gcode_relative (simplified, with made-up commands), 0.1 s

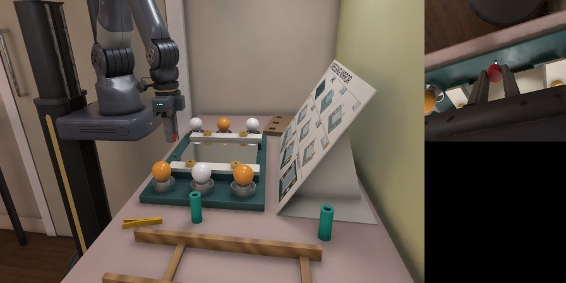R 292 -165 90, 0 0 -100, 1 100 0, 23. Base. Camera 560 -893 375, -19 91 -37, 98 18 -5

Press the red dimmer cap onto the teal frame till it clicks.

G91 G1 X0.1 Y0.2 Z-0.7 A0.0 B0.0 C0.0 S0.4
